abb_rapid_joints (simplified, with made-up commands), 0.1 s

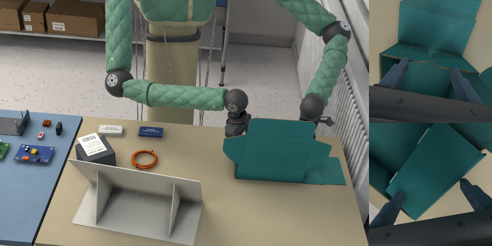R joints 44 5 -60 86 44 -93 16, 729 206 941, 3 19 -98, 72 -69 -11, 101. L joints 43 54 -53 93 63 -86 -68, 774 434 941, 1 0 -100, 99 -15 1, 74. Torso joints 886. Base. Camera 2065 -174 2147, -77 9 -63, 9 100 4
T_ROB_R: MoveAbsJ [44.1,4.9,-60.0,85.6,44.1,-93.3,16.5], v10, fine, tool0;
T_ROB_R: g_MoveTo 100.8;
T_ROB_L: MoveAbsJ [42.7,53.5,-53.4,92.9,63.0,-86.4,-67.5], v10, fine, tool0;
T_ROB_L: g_MoveTo 74.0;
Set_torso [885.6];
Set_base [0.0,0.0,0.0];

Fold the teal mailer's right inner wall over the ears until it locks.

T_ROB_R: MoveAbsJ [45.3,3.8,-61.4,83.6,43.2,-95.3,16.9], v80, fine, tool0;
T_ROB_R: g_MoveTo 100.6;
T_ROB_L: MoveAbsJ [42.3,53.2,-53.7,92.2,63.0,-86.0,-67.8], v60, fine, tool0;
T_ROB_L: g_MoveTo 75.2;
Set_torso [884.7];
Set_base [0.1,0.1,0.0];
